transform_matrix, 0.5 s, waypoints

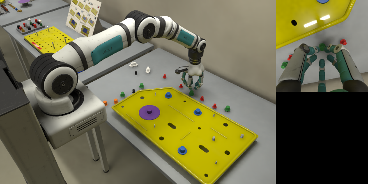R 763 27 29, 0 0 -100, 94 34 0, 31, tips 0 -23 146, 22 -7 146, 14 19 146, -14 19 146, -23 -8 147. Base. Camera -93 -666 885, 44 63 -64, 79 -61 -6
matrix: -0.342 0.940 -0.002 0.763 0.940 0.342 -0.003 0.027 -0.002 -0.003 -1.000 0.029; gripper: 0.031; thumb: 0.000 -0.023 0.146; index: 0.022 -0.007 0.146; middle: 0.014 0.019 0.146; ring: -0.014 0.019 0.146; little: -0.023 -0.008 0.147
base: 0.000 0.000 0.000

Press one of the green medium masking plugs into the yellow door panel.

matrix: -0.342 0.940 -0.001 0.763 0.940 0.342 -0.003 0.027 -0.002 -0.002 -1.000 -0.019; gripper: 0.021; thumb: 0.000 -0.018 0.146; index: 0.018 -0.006 0.146; middle: 0.012 0.016 0.146; ring: -0.011 0.015 0.146; little: -0.018 -0.006 0.146
